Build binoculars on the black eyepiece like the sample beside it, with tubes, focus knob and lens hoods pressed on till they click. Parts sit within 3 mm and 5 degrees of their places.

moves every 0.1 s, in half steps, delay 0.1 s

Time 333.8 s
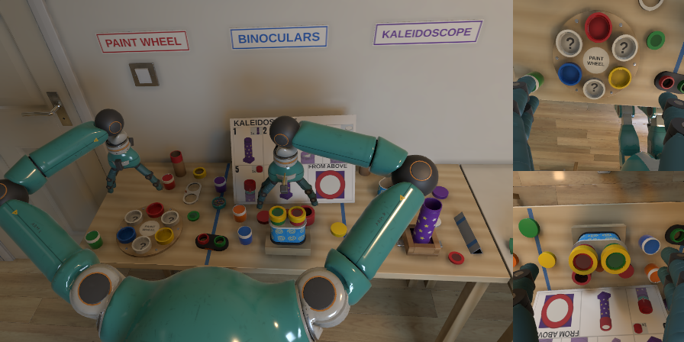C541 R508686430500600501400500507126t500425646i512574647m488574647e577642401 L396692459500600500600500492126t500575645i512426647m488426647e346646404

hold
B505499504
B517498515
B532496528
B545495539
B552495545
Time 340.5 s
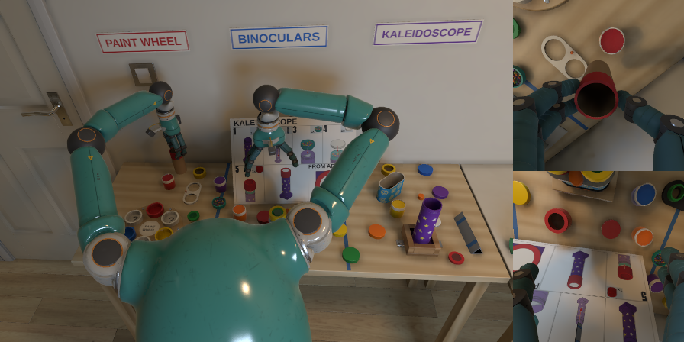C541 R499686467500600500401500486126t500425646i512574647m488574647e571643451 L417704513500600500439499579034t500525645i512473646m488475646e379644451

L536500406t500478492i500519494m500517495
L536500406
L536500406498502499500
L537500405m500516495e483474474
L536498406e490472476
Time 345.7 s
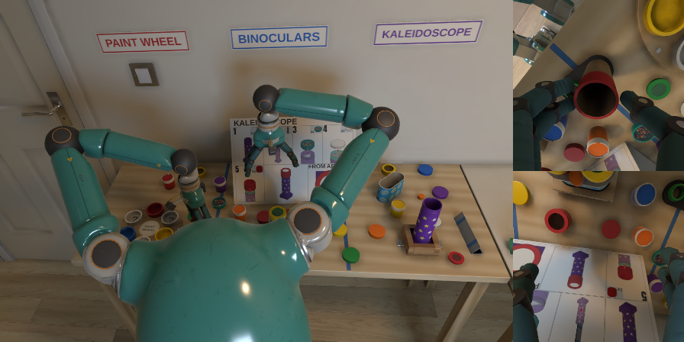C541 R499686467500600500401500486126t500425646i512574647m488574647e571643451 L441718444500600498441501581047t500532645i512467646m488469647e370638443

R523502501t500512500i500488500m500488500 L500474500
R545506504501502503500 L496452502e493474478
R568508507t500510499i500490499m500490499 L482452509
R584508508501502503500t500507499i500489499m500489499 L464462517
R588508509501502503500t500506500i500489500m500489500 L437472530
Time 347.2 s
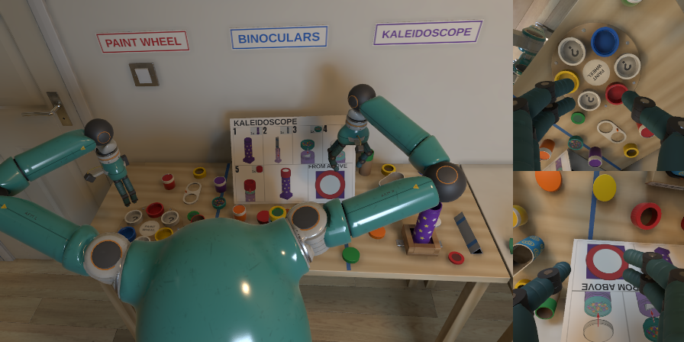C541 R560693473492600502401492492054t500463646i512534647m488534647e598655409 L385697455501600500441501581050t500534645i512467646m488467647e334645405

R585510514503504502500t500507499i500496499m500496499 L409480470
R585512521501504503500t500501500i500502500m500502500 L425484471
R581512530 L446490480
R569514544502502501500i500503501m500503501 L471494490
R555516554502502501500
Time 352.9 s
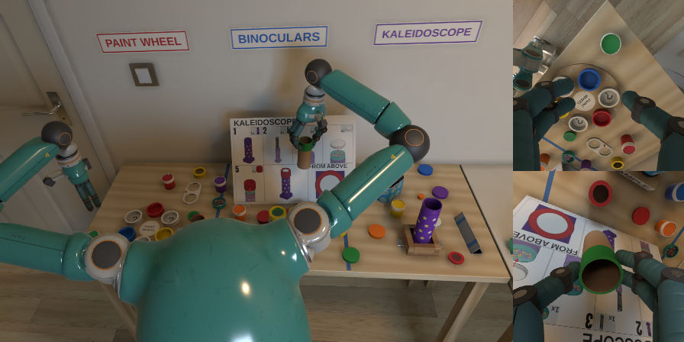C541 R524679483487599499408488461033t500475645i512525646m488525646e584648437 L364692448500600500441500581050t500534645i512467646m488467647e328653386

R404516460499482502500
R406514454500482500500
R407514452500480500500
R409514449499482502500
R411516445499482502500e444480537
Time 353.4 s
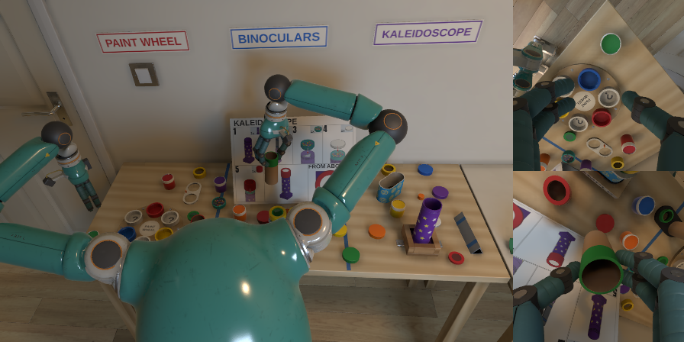C541 R497683471488599497417489446033t500475645i512525646m488525646e573643449 L364692448500600500441500581050t500534645i512467646m488467647e328653386

R412516441499482502500e438476535
R415514440500482500500e431476535
R417514437502482501500
R418514435499482502500
R423512439499482502500
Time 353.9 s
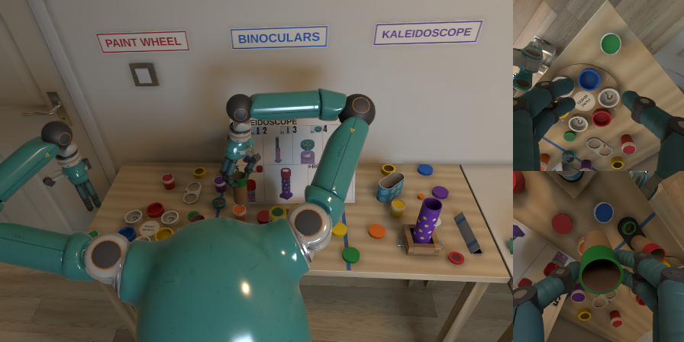C541 R473688455489599495427489432033t500475645i512525646m488525646e554637459 L364692448500600500441500581050t500534645i512467646m488467647e328653386

R431514444499484502500e421482517
R448522455500488500500
R465534469500490500500 L500500500
R481558485499488502500
R492578494499486502500
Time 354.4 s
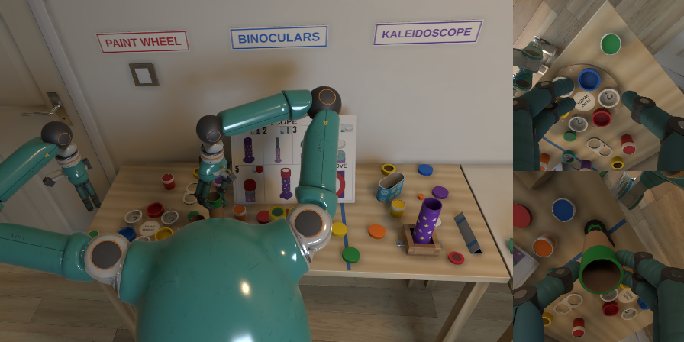C541 R457692442490599494436489424033t500475645i512525646m488525646e535634465 L364692448500600500441500581050t500534645i512467646m488467647e328653386

R498574499500488500500e488530518
R500556500500490500500
R501530498
hold
hold
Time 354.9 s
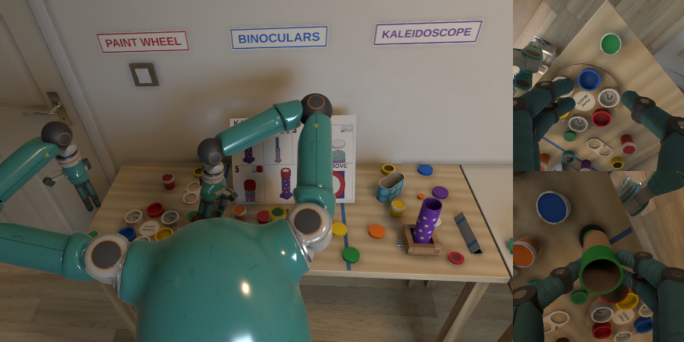C541 R455710440490599492445488417033t500475645i512525646m488525646e531641469 L364692448500600500441500581050t500534645i512467646m488467647e328653386

hold
R497508501503500499500
R494516501505500496500
R494520501506500494500
R494518501505500496500
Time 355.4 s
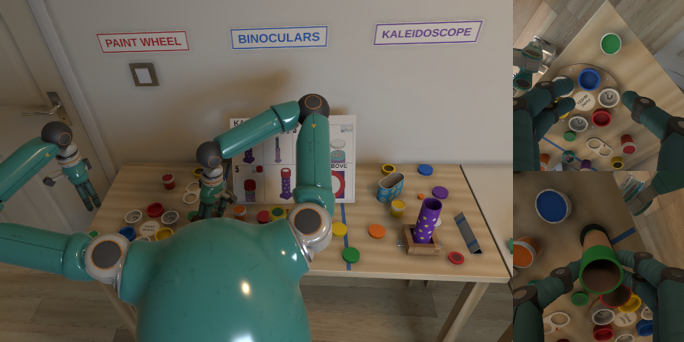C541 R455712440492600494445491417033t500475645i512525646m488525646e529641469 L364692448500600500441500581050t500534645i512467646m488467647e328653386

R497518501504500498500
R500518500
R501516498
R501514498
R500508500
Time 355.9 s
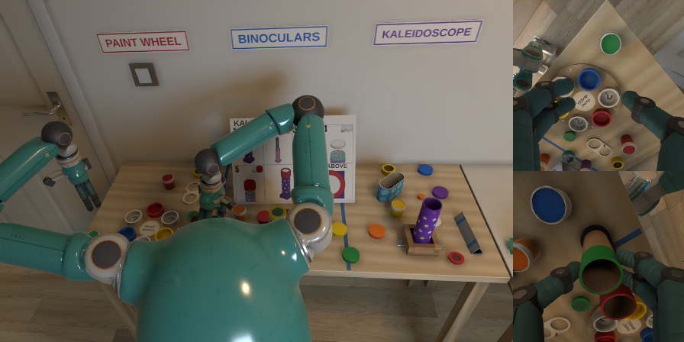C541 R454717440494600497445494417033t500475645i512525646m488525646e526643470 L364692448500600500441500581050t500534645i512467646m488467647e328653386

hold
hold
R500508500
R500514500
R500518500
R500524500
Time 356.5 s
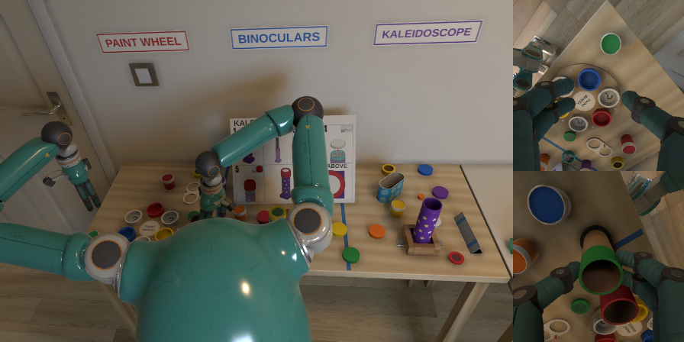C541 R454718440493600497445494417033t500475645i512525646m488525646e526644471 L364692448500600500441500581050t500534645i512467646m488467647e328653386

hold
hold
R500510500
R500500500e499492497
R500494500
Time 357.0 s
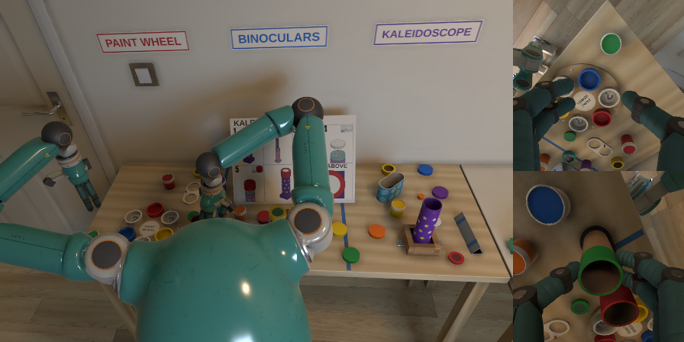C541 R454719440493600497445494417033t500475645i512524645m488524645e526644471 L364692448500600500441500581050t500534645i512467646m488467647e328653386

R500488500
hold
hold
hold
R500504500t500512497i500491498m500491498
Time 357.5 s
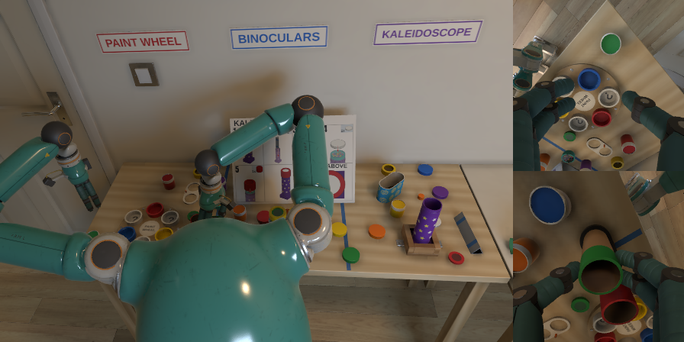C541 R454717440494600497445494417033t500475645i512524646m488524646e526643470 L364692448500600500441500581050t500534645i512467646m488467647e328653386

R500508500t500499500i500499500m500499500
R500506500t500499500i500501500m500501500
Rt500498500i500503500m500503500
Rt500498500i500504500m500504500
Rt500494500i500506500m500507500
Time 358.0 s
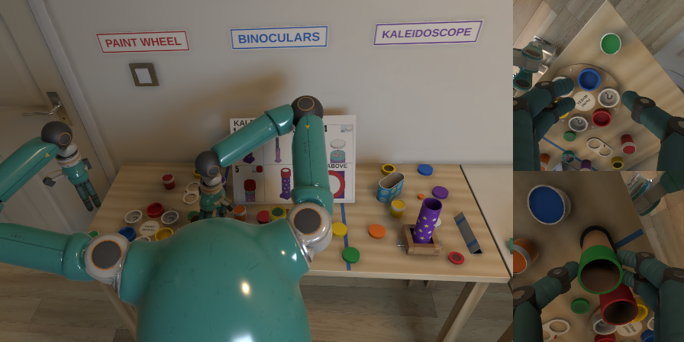C541 R454718440494600497445494417038t500472646i512527646m488527646e525643471 L364692448500600500441500581050t500534645i512467646m488467647e328653386

Ri500506500
Ri500504500
R500496500
R500474500
R502452501t500496500i500504500m500503500
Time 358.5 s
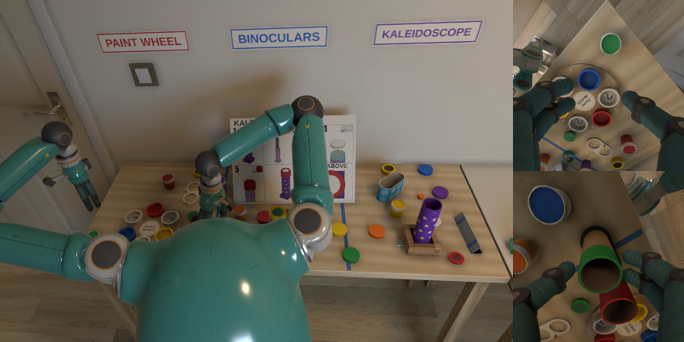C541 R454717440494600497445494417050t500466646i512533646m488533646e526643471 L364692448500600500441500581050t500534645i512467646m488467647e328653386

R511450509500504500500
R522458522500512500500
R543468541500520500500e562488484
R561476556501526498500e582492478
R573478563499530497500
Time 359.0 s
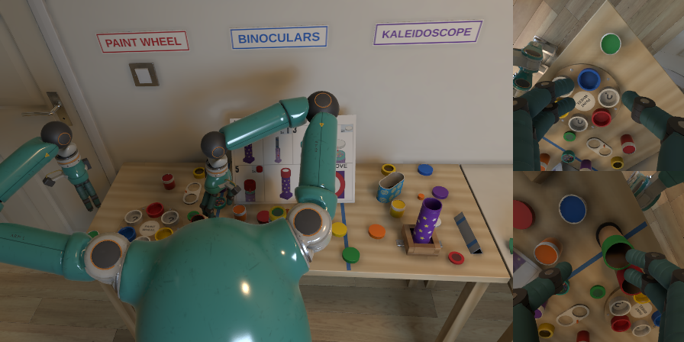C541 R461705447493600498436494424057t500463645i512536646m488536646e535639467 L364692448500600500441500581050t500534645i512467646m488467647e328652386

R578478567499532497500
R581476566501532498500
R580478563501532498500
R580478561501532498500e567506461
R581478559499532497500e562502457
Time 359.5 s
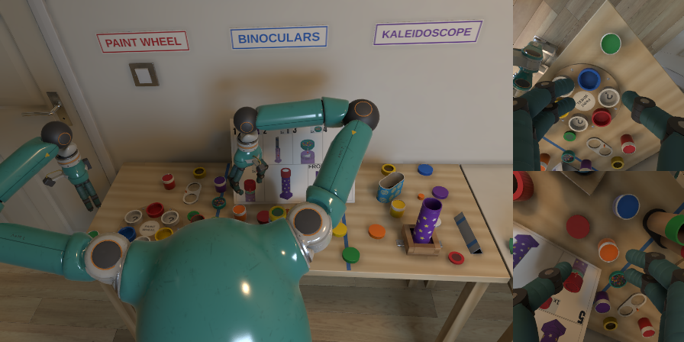C541 R481700464494600499417494444057t500462645i512537646m488536646e560641459 L364692448500600500441500581050t500534645i512467646m488467647e328653386

R585476557499532497500e557508459
R587476554501532498500
R590478549501532498500
R591478544501532496500
R593476541501532496500
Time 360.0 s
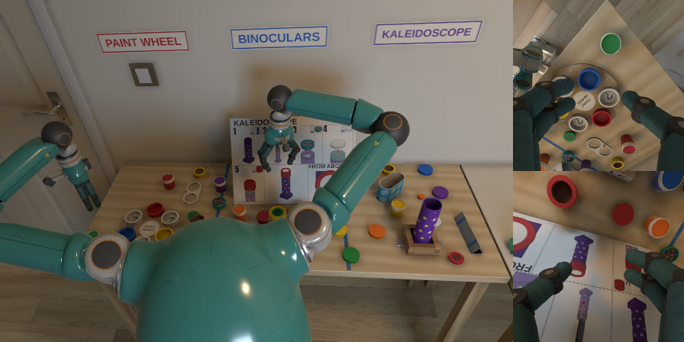C541 R508693480495600501403495475057t500462645i512537646m488536646e576644447 L364692448500600500441500581050t500534645i512467646m488467647e328653386

R594476536499532497500
R598478530501532498500
R599478525501532498500
R600480519499532497500
R603484516499532497500
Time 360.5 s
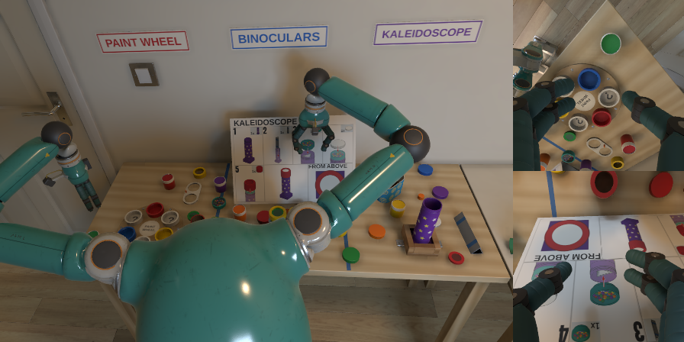C541 R535686489497600502400497506057t500462645i512537646m488536646e585648436 L364692448500600500441500581050t500534645i512467646m488467647e328653386

R603488511499532497500
R604490507499532497500
R604492503498532499500
R599498499498532499500
R592510496499530497500
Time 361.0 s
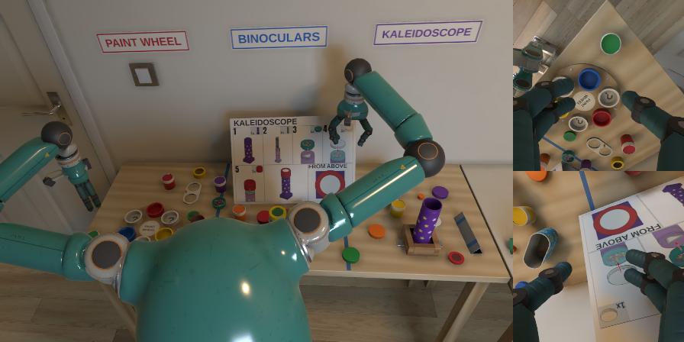C541 R561683491498600501406498533057t500462645i512537646m488536646e592652427 L364692448500600500441500581050t500534645i512467646m488467647e328653386

R581524494501526498500
R574548494499528497500
R567570494499530497500
R564580495498532499500
R562582494500530500500e512518475
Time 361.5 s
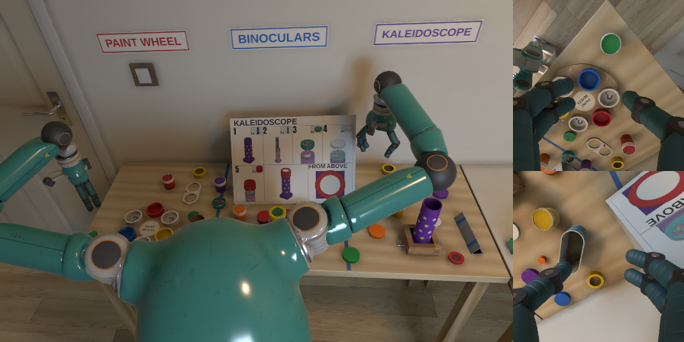C541 R585696489500600501421499561057t500462645i512537646m488536646e596655418 L364692448500600500441500581050t500534645i512467646m488467647e328653386

R560582492501530498500
R555576494501530498500
R542566495498524499500
R527550496500516500500
R511528498
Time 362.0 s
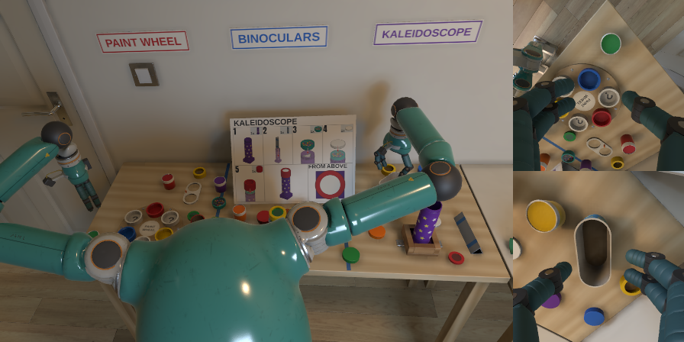C541 R599716488500600500439500579057t500462645i512537646m488536646e598658413 L364692448500600500441500581050t500534645i512467646m488467647e328653386

hold
R500500500
hold
R500502500
R502520497
R505538496500498500500t500504500i500496500m500496500
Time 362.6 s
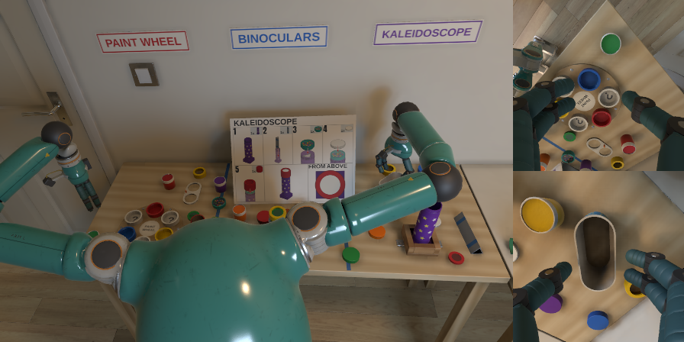C541 R600719487500600500440500580057t500462645i512537646m488536646e598658412 L364692448500600500441500581050t500534645i512467646m488467647e328653386

R504542498500496500500t500505500m500495500
R502534501t500505500i500495500
R500518500t500505500i500496500m500496500
R500506500t500505500i500496500m500495500
Rt500501499i500500501m500499500
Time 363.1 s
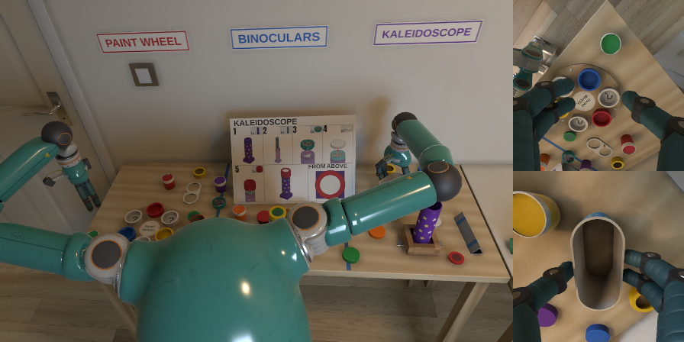C541 R601727487500600500439500579048t500467646i512532646m488532646e598658413 L364692448500600500441500581050t500534645i512467646m488467647e328653386

Rt500502499i500499500
hold
Rm500498500
R500494500t500502500i500498500
R500470500500504500500
R497440501500506500500
R488418499502510501500
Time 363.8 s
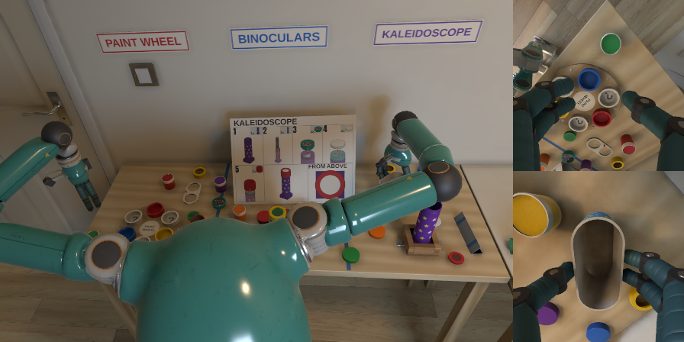C541 R601725487500600500440500580047t500468645i512532647m488531647e598658412 L364692448500600500441500581050t500534645i512467646m488467647e328653386

R476404500502512501500
R460406499502512501500
R447412500502514501500
R440412500502514501500
R438416499500512500500
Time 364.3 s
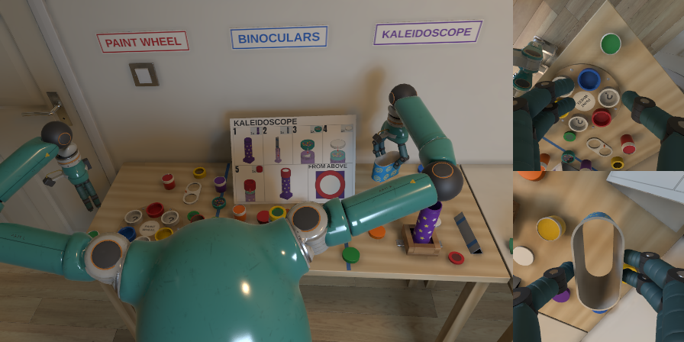C541 R593700487499600503449497586047t500468645i512532647m488531647e598657412 L364692448500600500441500581050t500534645i512467646m488467647e328653386

R433428499499512502500
R427442497501512503500
R416464496502512501500
R407486495502514501500
R397496491502514501500
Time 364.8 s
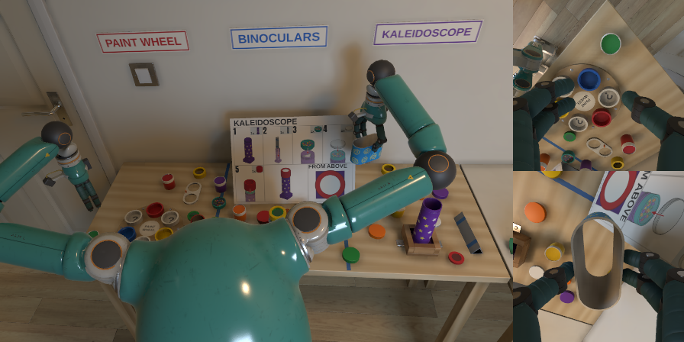C541 R575683486499600504459496591047t500468645i512532647m488531647e595654419 L364692448500600500441500581050t500534645i512467646m488467647e328653386

R396500490502514501500
R395502487502514501500
R396504486502514501500e480482533
R397508484502514501500e478476533
R398508480503514502500
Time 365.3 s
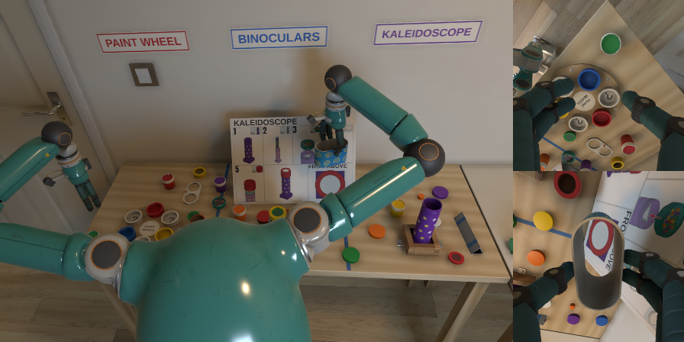C541 R544682483500600506472494596047t500468645i512532647m488531647e591650427 L364692448500600500441500581050t500534645i512467646m488467647e328653386

R399512475501512503500
R398512473501512503500
R400512469502514501500
R401512468503514502500e451470544
R404510464503514502500
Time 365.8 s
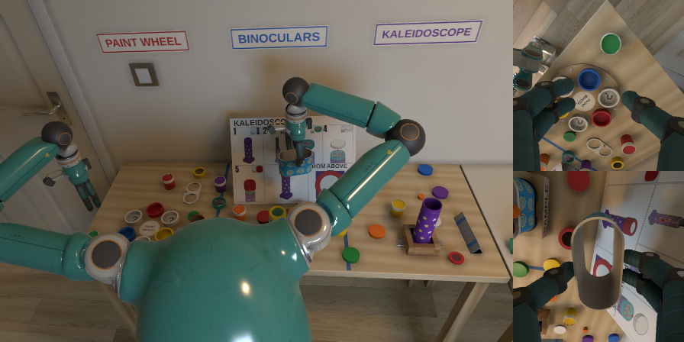C541 R516685476500600508484492598047t500468645i512532647m488531647e581644440 L364692448500600500441500581050t500534645i512467646m488467647e328652386

R404510460502514501500
R405510458502514501500
R406512456502514501500
R407512452502514501500
R408510450502514501500
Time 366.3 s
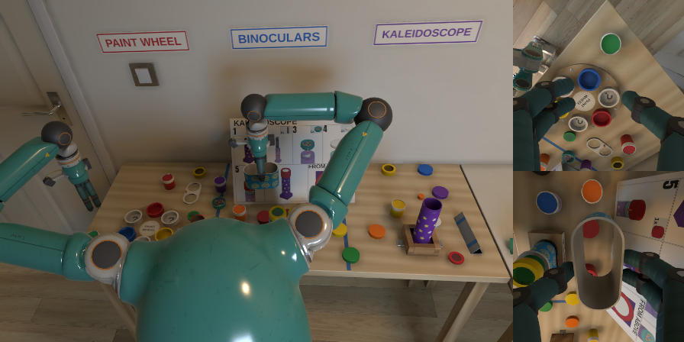C541 R491688466501599510496490599047t500468645i512532647m488531647e563635453 L364692448500600500441500581050t500534645i512467646m488467647e328653386

R409510449502514501500e404478535
R409510449503514502500e396482529
R410512447503514502500e393492527
R413510444502514501500e390492517
R419510448502512501500e396494507
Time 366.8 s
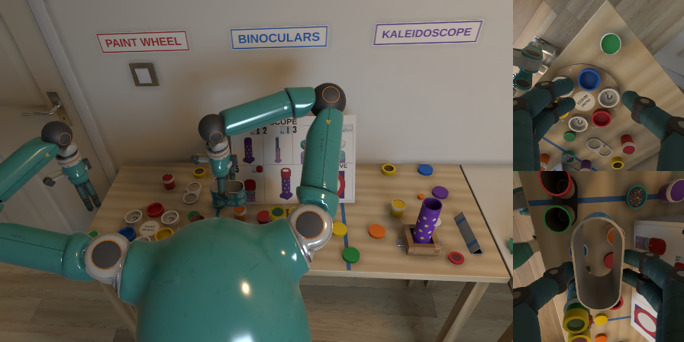C541 R463692450502599513511487599047t500468645i512532647m488531647e535630462 L364692448500600500441500581050t500534645i512467646m488467647e328653386

R431510456502510501500e406508507
R449516468502508501500e431514506
R469522482
R488514492500502500500
hold
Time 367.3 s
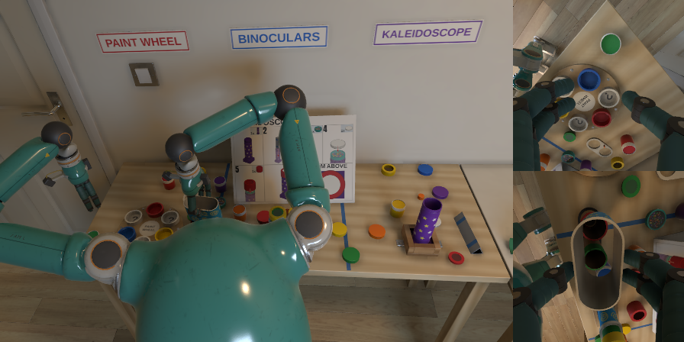C541 R447696440503599514519486597047t500468645i512532647m488531647e512631464 L364692448500600500441500581050t500534645i512467646m488467647e328653386

R500500500
hold
R500502500
R502508497499500502500
R503514495
R502514497
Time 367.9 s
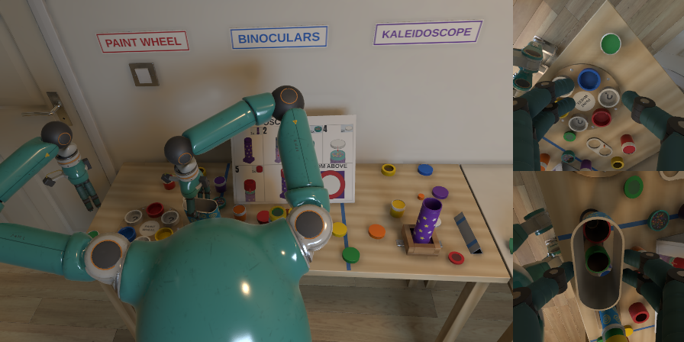C541 R446697439503599513519486597047t500468645i512532647m488531647e512631464 L364692448500600500441500581050t500534645i512467646m488467647e328653386

R500512500500498500500
R501508503
R501504506497500501500
R503502509492500502500
R504502512486500503500
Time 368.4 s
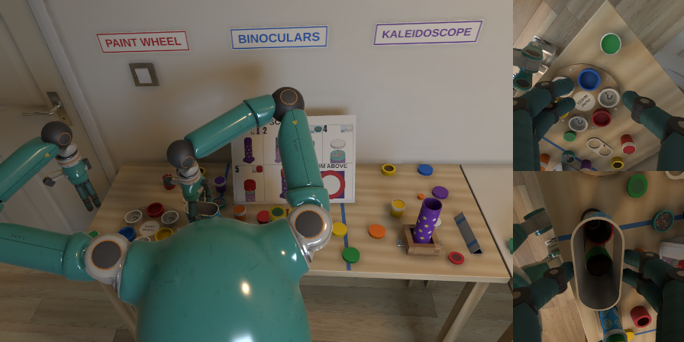C541 R447700439502599512519488597047t500468645i512532647m488531647e512633465 L364692448500600500441500581050t500534645i512467646m488467647e328653386

R501504513482500505500
R501506510483500503500
R501512506491500503500
R501518498497500501500
hold
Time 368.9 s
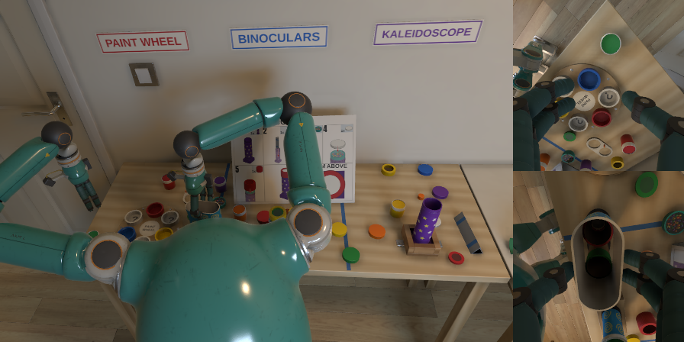C541 R447701442499600499519501598047t500468645i512532647m488531647e518639469 L364692448500600500441500581050t500534645i512467646m488467647e328653386

hold
hold
R500522500
R500544500
R500554500
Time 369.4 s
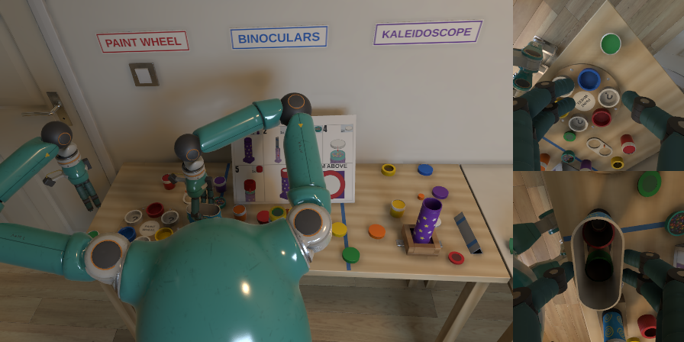C541 R447705441500600499519501598047t500468645i512532647m488531647e517640469 L364692448500600500441500581050t500534645i512467646m488467647e328653386

R500554500501500503500
R500552500e499520509
R500552500m500499500
R500546500t500501500i500499500
R500536500t500499500i500501500m500501500
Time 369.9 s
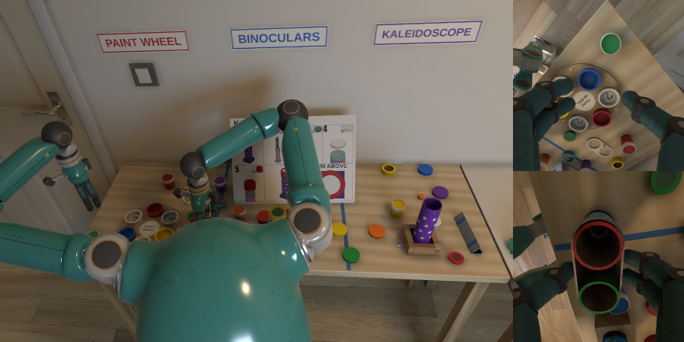C541 R447720441499600499519501598047t500468645i512532647m488531647e515647472 L364692448500600500441500581050t500534645i512467646m488467647e328653386

R500520500t500498500i500502500m500502500
Rt500496500i500504500m500504500
Rt500496500i500504500m500504500
Rm500504500
hold
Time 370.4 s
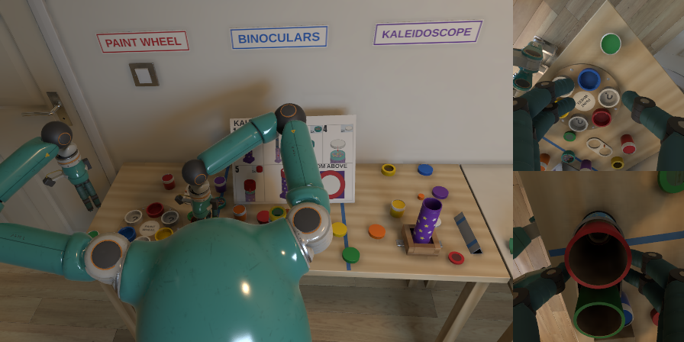C541 R447725441498600499519501598052t500465645i512534647m488534647e514650473 L364692448500600500441500581050t500534645i512467646m488467647e328653386

hold
R500468500500502500500
R502438501
R503432502
R507442504
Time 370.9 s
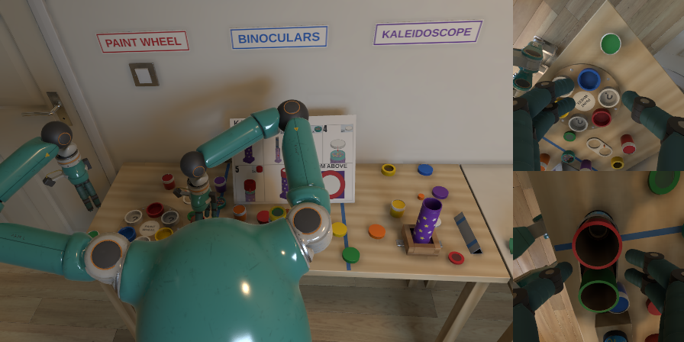C541 R447718442498600500520501598056t500463645i512536647m488536647e516647472 L364692448500600500441500581050t500534645i512467646m488467647e328653386

R524460514
R548482522
R573494535e585502495
R589500543e607506488
R597502546
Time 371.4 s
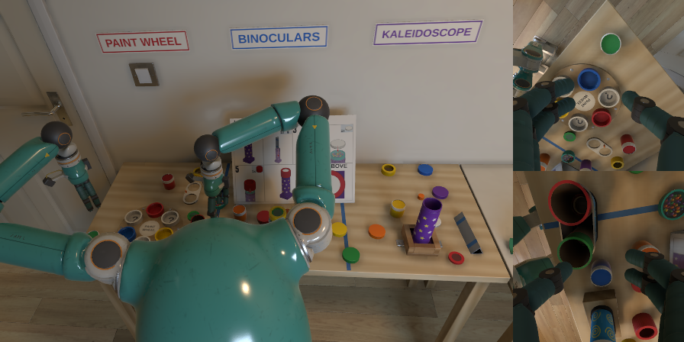C541 R458708447498600500520501598057t500463645i512536647m488536647e530643470 L364692448500600500441500581050t500534645i512467646m488467647e328653386

R597498549t500504500i500496500m500496500
R594492551t500512500i500488500m500488500
R592484552500498500500t500512500i500488500m500488500
R590476553t500511500i500488500m500488500
R587468556t500508498i500494498m500494498e574502446
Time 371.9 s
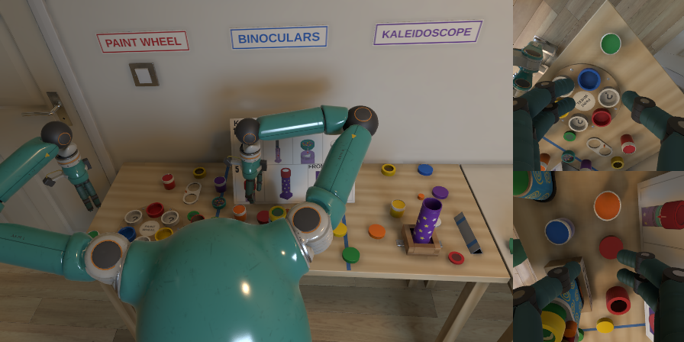C541 R484707460498600500519501598039t500472645i512528647m488528647e560648461 L364692448500600500441500581050t500534645i512467646m488467647e328653386

R586466555499498497500t500502500i500497500m500497500e563500449
R589466555t500507498i500494499m500494499e555504450
R588466552501496498500t500516494i500487496m500487496e548506453
R589464550t500502500i500498500m500498500e538504458
R591466547t500494503i500504502m500504502
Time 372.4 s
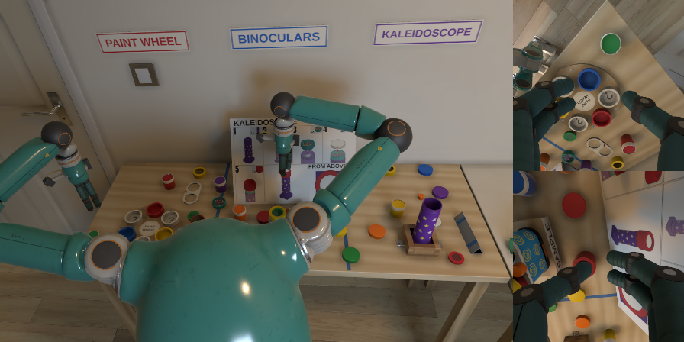C541 R512696477498600500517501599010t500488642i512514644m488514644e578649447 L364692448500600500441500581050t500534645i512467646m488467647e328653386

R594468544501498498500
R594466539501496498500i500504501
R598466534m500501500
R598468530t500499500
R601472525499498497500
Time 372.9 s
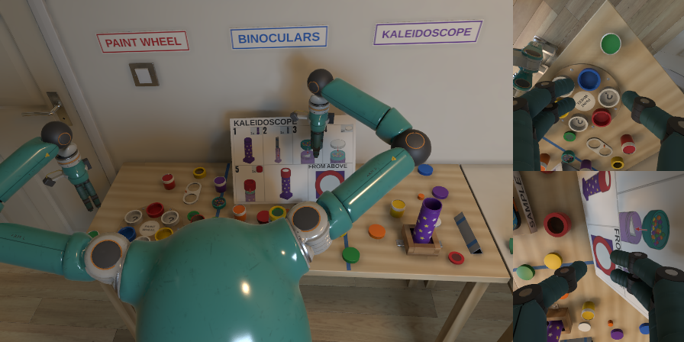C541 R538687488498600500515500599025t500479646i512520647m488520647e587651436 L364692448500600500441500581050t500534645i512467646m488467647e328653386

R605478520499496497500
R605486513
R604492507501498498500
R603500501501498498500
R594518496500498500500
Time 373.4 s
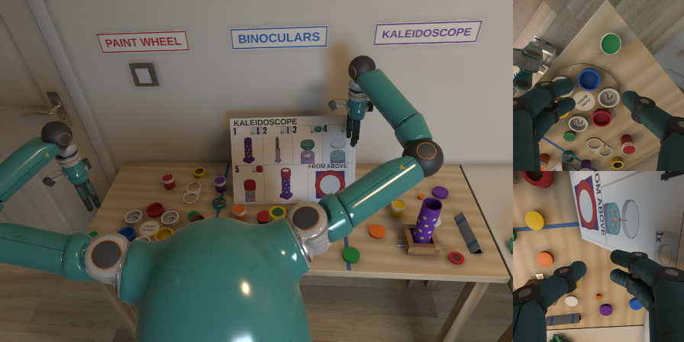C541 R565683492499600500513500599025t500478646i512521647m488520647e591653428 L364692448500600500441500581050t500534645i512467646m488467647e328653386

R585536492500498500500
R583552488501498498500
R582562485501498498500
R584566482501498498500
R584566482501496498500e511510469
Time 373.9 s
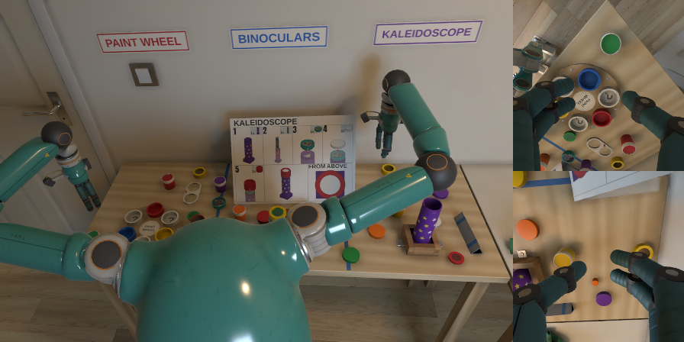C541 R591695489499600500511500599025t500478646i512521647m488520647e596654417 L364692448500600500441500581050t500534645i512467646m488467647e328653386

R583566481e510512475
R581566480500498500500
R584568475500498500500
R582568475
R572572479501498498500
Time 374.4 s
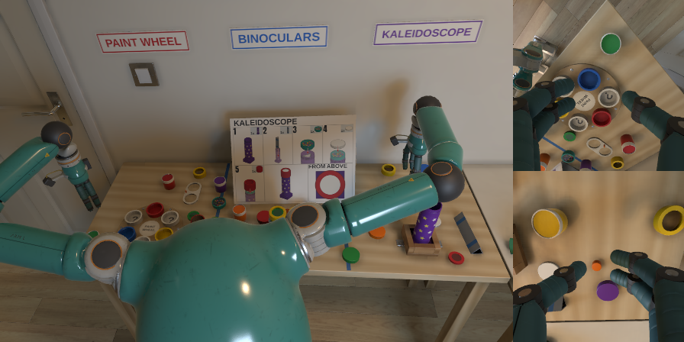C541 R613712483499600500509500600025t500478646i512521647m488520647e598656410 L364692448500600500441500581050t500534645i512467646m488467647e328653386

R560574482
R538566490501498498500
R518554495
R507530497
R501510498
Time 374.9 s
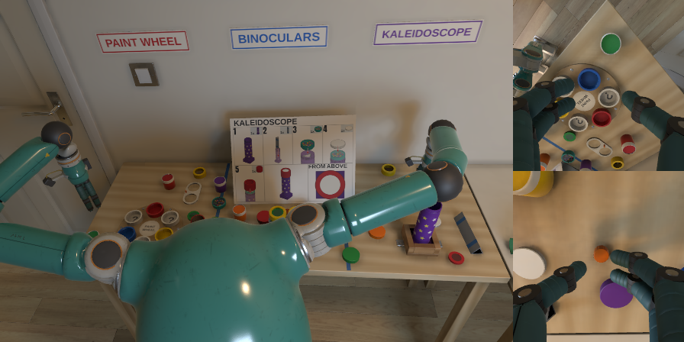C541 R626732479500600500507500600025t500478646i512521647m488520647e598657412 L364692448500600500441500581050t500534645i512467646m488467647e328653386

hold
hold
R499514502
R497530505t500505500i500496500m500496500
R498532503i500495500m500495500
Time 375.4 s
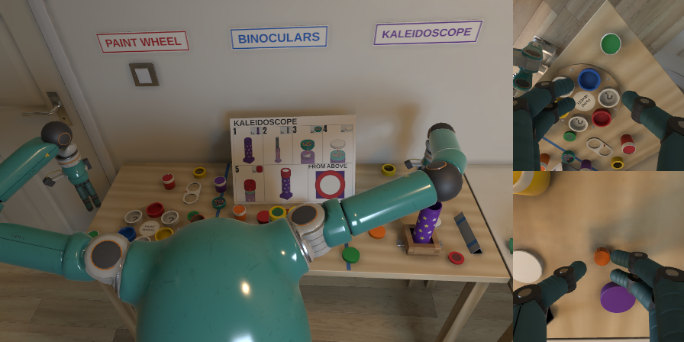C541 R626733479500600500507500600025t500478646i512521647m488520647e598658412 L364692448500600500441500581050t500534645i512467646m488467647e328653386

R500524500t500505500i500495500m500495500
R500512500t500505500i500495500m500495500
Rt500505500i500495500m500495500
Rt500501500i500495500m500495500
Rt500503498i500498499m500498499
R500502500t500507497i500496498m500496498
